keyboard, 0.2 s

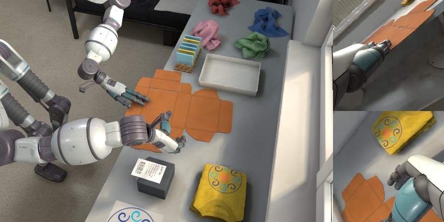R 32 923 725, 30 37 88, 44 76 -47, 90, tips 22 3 153, 30 113 155, 6 113 154. L -206 1149 1050, 31 95 -2, -90 30 32, 36, tips 72 -128 92, 38 -177 119, 6 -190 125. Base. Camera 1830, 0 75 66, 100 0 0

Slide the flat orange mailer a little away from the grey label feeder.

L> r1 w7 e2 x15
